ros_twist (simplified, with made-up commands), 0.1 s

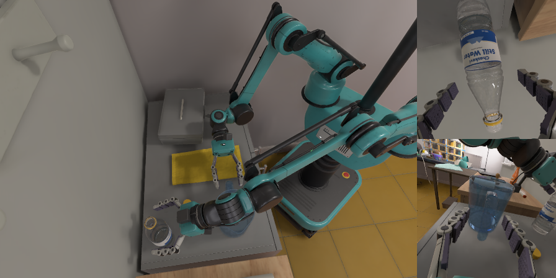R 671 -132 107, 54 82 -21, 83 -55 0, 70. L 959 -157 147, 73 -51 -44, 57 82 -1, 116. Camera 921 116 868, -34 -47 -81, -76 65 -6

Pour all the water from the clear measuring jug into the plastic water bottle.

right_twist: {linear: {x: 0.004, y: 0.006, z: -0.001}, angular: {x: 0.00, y: 0.00, z: 0.00}}
right_gripper: {position: 0.069}
left_twist: {linear: {x: -0.002, y: -0.005, z: -0.034}, angular: {x: 0.00, y: 0.00, z: 0.00}}
left_gripper: {position: 0.116}
